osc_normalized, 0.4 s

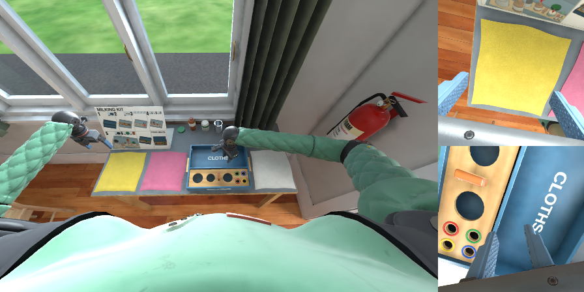R 529 -43 142, -5 7 -100, 83 56 0, 36. L 563 665 212, 0 0 -100, 0 -100 0, 110. Base. Head 0 57. Camera 130 5 901, 54 0 -84, 0 -100 0

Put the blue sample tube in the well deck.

[0.152, -0.072, 0.008, 0.037, 0.017, -0.441, 0.30, 0.000, 0.000, 0.000, 0.000, 0.000, 0.000, -1.00, 0.000, 0.000, 0.000, 0.000, 0.000]
